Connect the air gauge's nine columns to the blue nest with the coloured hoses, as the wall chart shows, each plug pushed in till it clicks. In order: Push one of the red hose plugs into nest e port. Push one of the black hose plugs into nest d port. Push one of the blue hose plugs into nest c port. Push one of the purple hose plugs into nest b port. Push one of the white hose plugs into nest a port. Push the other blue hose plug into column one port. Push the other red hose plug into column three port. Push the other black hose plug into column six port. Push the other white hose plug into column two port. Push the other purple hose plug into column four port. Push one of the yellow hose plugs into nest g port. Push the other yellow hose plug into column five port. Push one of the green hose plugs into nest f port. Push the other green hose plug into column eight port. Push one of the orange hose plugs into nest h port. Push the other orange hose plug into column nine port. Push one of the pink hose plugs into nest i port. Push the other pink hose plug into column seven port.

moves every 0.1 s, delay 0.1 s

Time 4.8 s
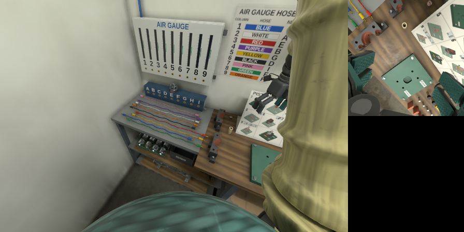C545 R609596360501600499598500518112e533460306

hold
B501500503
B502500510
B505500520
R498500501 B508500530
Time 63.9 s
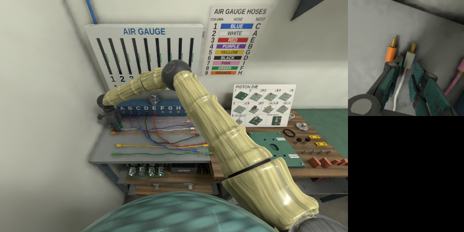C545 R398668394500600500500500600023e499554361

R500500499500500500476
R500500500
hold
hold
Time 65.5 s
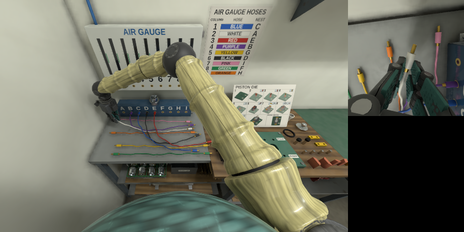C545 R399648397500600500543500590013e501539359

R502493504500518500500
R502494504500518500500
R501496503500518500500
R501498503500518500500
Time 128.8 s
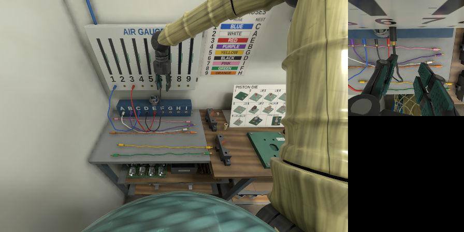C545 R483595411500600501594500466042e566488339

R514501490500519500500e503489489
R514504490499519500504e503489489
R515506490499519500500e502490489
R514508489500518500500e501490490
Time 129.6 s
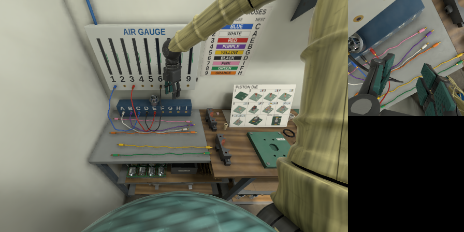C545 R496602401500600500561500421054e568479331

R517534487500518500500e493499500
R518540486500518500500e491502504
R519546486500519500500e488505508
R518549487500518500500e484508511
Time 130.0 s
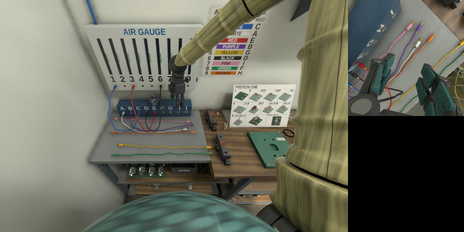C545 R503618396500600500536500407054e565479331

R515551489500515500500e482512514
R512551491500512500500e480516517
R508551494500508500500e479520521
R504548496500504500500e480523522
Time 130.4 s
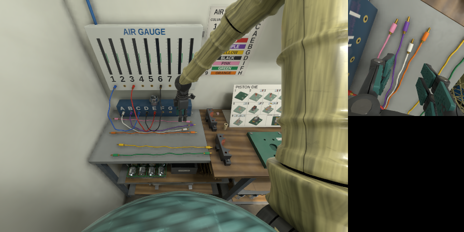C545 R509640391500600500516500401054e558484337

R501536498e484519517
R501521499e490512510
R500508500e496505504
R500502499
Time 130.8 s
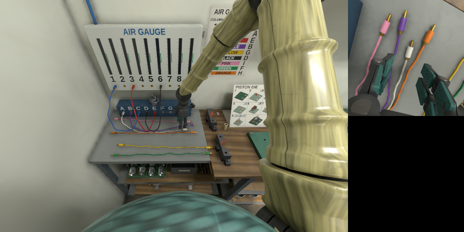C545 R510654390500600499514499401054e552492344

hold
hold
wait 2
R509505502500500499486
R518510503500500499471
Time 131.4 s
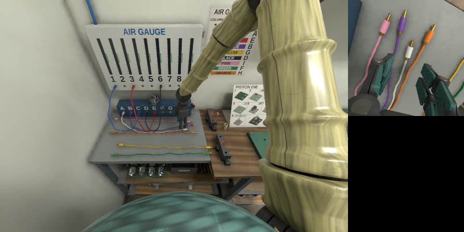C545 R510654390500600500514500401054e551492344

R522512504500500499500
R521512504501500499487
R516513503e503509506
R510516501500499499500e501511508
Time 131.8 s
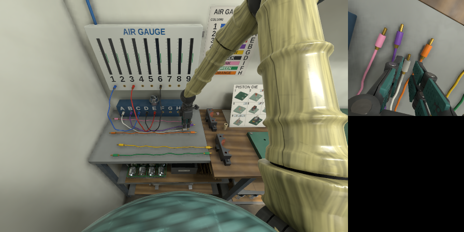C545 R518659392502600500514500401020e553495346

R505517501e496512509
R502516501500500499500e493510508
R500514499
R498511499500500500503
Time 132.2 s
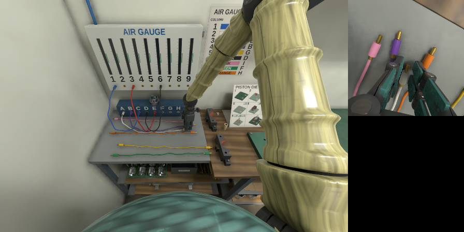C545 R522666392503600500515499401020e553500350

R492506499
R485502497
R481499496
R481499496
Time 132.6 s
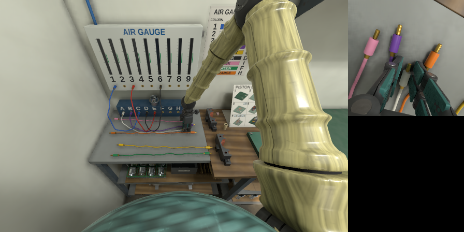C545 R518669392503600500515499401023e549502351

R482500497
R484500497e488501500
R490500498e494501500
Re499500500
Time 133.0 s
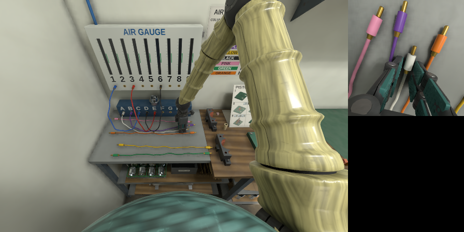C545 R511669390503600500515499401023e543502351

hold
R500500500500500500477
R500500500
hold
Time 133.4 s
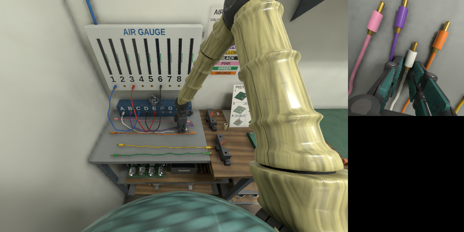C545 R510669390503600500515499401023e542502351

hold
hold
hold
R499484498
R496469493500498500500e510477484
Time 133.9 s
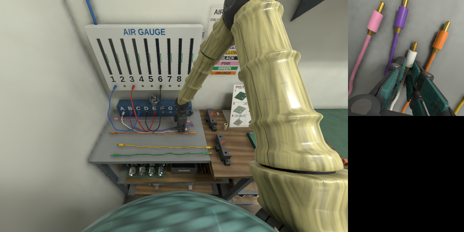C545 R510669390503600500515499401013e542502351

R489468480500492500500e504474481
R482476467500486500500e493476481
R477482461500483500500e486478482
R476484458500482500500e485480482
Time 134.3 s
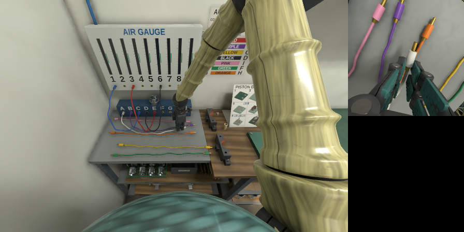C545 R505657383502600501526500403013e542491344

R476485458500482500500e486482482
R475484459499482500500
R471481462499482500500
R466479467499482500500
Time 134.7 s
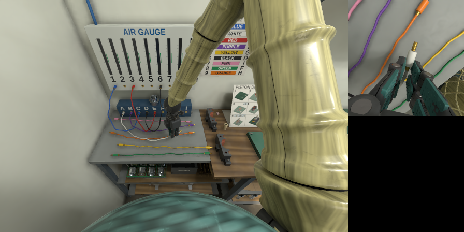C545 R495650365502600502550500414013e534483335

R461475474499482499500e496488487
R457472482500482499500e501492491
R454471491500483500500
R453471498500484501500
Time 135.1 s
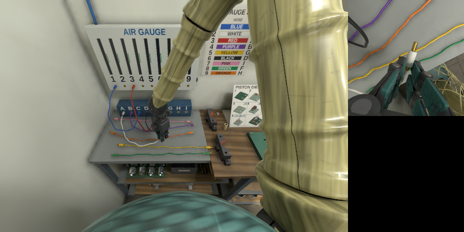C545 R479640354503600503572499430013e531477328

R452470501500485500500
R452470502500485500500e499503504
R452470503500485500500e499505506
R453470504500486500500e495505505
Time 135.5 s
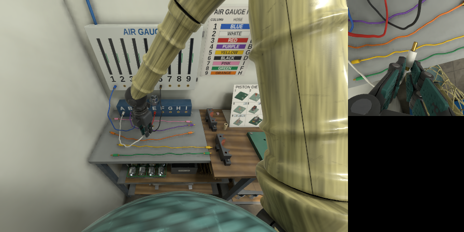C545 R458627354503600504586499449013e530476328

R453470504500486500500e491506504
R452470505501485501500e489507505
R454471512501486501500e489510507
R458472520500486500500e489513510
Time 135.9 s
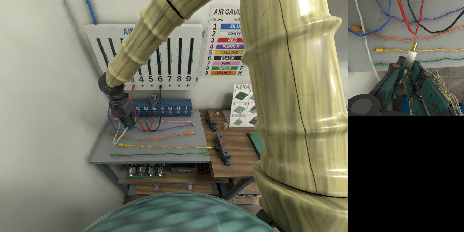C545 R438614356502600505595499469013e526479329

R464475531500487500500e490517514
R470479540501489501500e492519517
R479484547501491501500e494521518
R486487552501493501500e495522518
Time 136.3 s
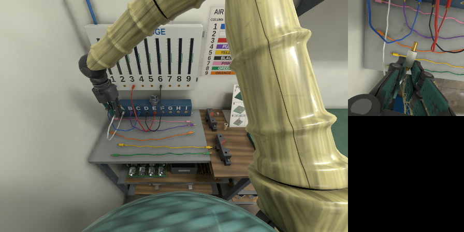C545 R422603369501600505599499487013e522486335

R490490555501494500500e495524519
R493493555501495500500e494524518
R495499552501496500500e493524516
R496505548e491525515
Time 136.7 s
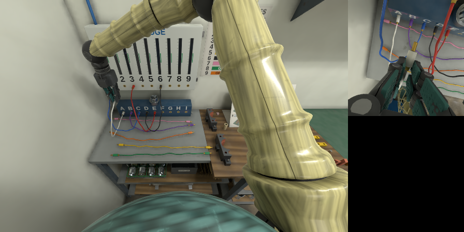C545 R417598391501600505600499497013e520496343

R498513542501499501500
R499517535501499501500
R500516525
R500511516
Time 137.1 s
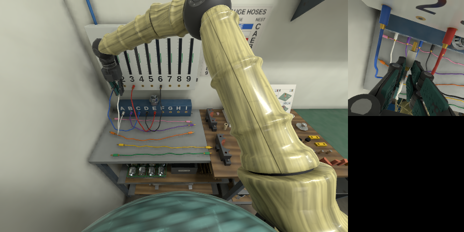C545 R416602410500600505600500500013e516507350

R500506507
R500501502
hold
hold
